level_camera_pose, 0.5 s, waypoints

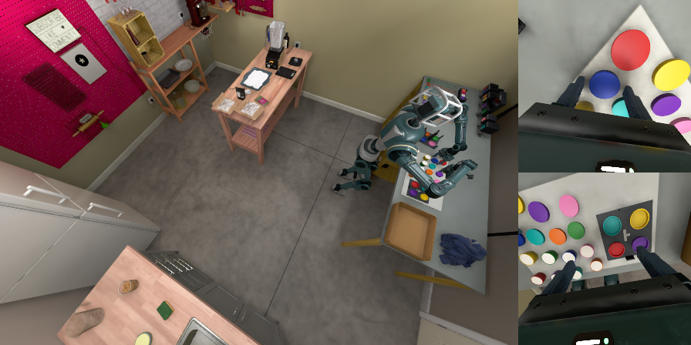R 1354 1291 523, 0 100 0, -48 0 -87, 110. L 1551 1446 757, -1 100 0, 2 0 -100, 70. Base. Camera 1476, -4 91 42, 100 4 0
R838823381500600500452500413110 L888862439499600500502500400070 B500500500

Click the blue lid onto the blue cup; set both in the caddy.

R830822366500600500452500413110 L888863439499600500502500400045
